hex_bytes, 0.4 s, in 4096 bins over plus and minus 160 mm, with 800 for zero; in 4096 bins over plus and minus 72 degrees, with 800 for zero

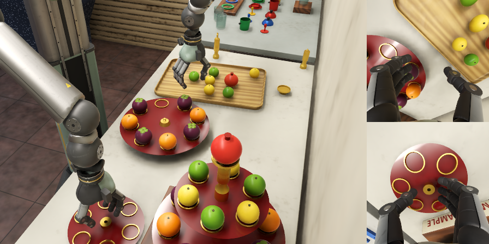R -215 739 529, 0 100 0, 67 0 75, 43, tips 0 -32 145, 23 29 146, 0 29 146, -23 29 146. L 31 659 1062, 0 100 -1, 91 0 42, 68, tips 0 44 145, 23 -42 146, 0 -42 147, -23 -41 146. Base. Camera 1585, 0 63 78, 100 0 0

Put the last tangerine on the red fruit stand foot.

800800800800800800A85800800800800800800800800800800800800C5996C8697F9802760755800800800800800800800800800800800800800800800
